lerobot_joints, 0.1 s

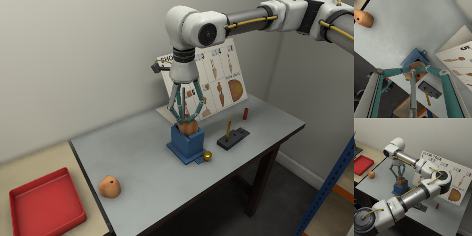R joints 104 38 -94 117 96 -89 160, 538 -92 151, 0 -1 -100, 15 -99 1, 19, tips 0 -15 198, 14 9 200, -14 8 200. Torso joints 278. Base. Camera 112 298 577, 61 -52 -59, -65 -76 -1
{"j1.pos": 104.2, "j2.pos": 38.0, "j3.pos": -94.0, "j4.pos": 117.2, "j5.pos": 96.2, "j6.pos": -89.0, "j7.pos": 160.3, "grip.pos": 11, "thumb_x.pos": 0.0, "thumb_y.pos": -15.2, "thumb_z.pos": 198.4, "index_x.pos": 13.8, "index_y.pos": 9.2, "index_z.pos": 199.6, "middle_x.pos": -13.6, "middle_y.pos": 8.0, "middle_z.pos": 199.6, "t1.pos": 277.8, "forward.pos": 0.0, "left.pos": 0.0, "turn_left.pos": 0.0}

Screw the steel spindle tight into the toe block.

{"j1.pos": 103.9, "j2.pos": 37.9, "j3.pos": -93.5, "j4.pos": 117.2, "j5.pos": 96.2, "j6.pos": -89.4, "j7.pos": 139.4, "grip.pos": 12, "thumb_x.pos": 0.0, "thumb_y.pos": -17.0, "thumb_z.pos": 198.4, "index_x.pos": 14.0, "index_y.pos": 9.7, "index_z.pos": 199.5, "middle_x.pos": -14.6, "middle_y.pos": 7.9, "middle_z.pos": 199.6, "t1.pos": 278.0, "forward.pos": 0.0, "left.pos": 0.0, "turn_left.pos": 0.0}
